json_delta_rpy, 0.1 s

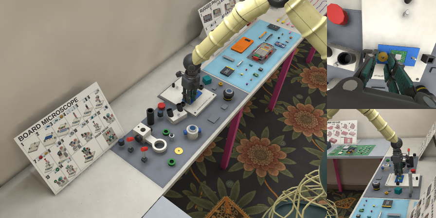R 773 -373 54, 0 0 -100, -64 -77 0, 25. Camera 677 794 1204, 13 -67 -73, -98 -20 0

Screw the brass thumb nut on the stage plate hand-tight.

{"arm": {"position": {"x": -0.9, "y": -1.0, "z": 0.5}, "rotation": {"roll": 0.0, "pitch": 0.0, "yaw": 6.2}, "grip": 0.36}}
